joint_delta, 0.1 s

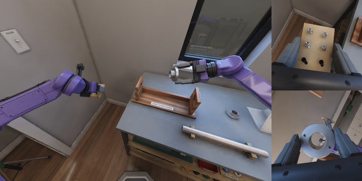R joints 93 73 100 99 130 68 64, 541 -208 309, 24 90 -35, -82 0 -57, 71. L joints 93 69 100 126 40 90 28, 531 228 215, 64 -6 -77, -9 -100 0, 68. Torso joints 685. Base. Head 0 45. Camera 132 0 604, 71 0 -71, 0 -100 0

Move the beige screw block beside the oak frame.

R501499500501500499502490 L500502501502500499500490 B508500448
